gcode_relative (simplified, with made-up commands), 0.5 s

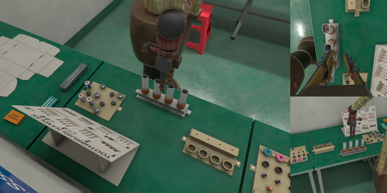R 477 262 207, -1 1 -100, 100 6 -1, 31. Base. Camera 895 424 787, -47 -29 -84, -50 86 -2

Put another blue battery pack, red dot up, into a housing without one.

G91 G1 X51.1 Y-100.1 Z-17.0
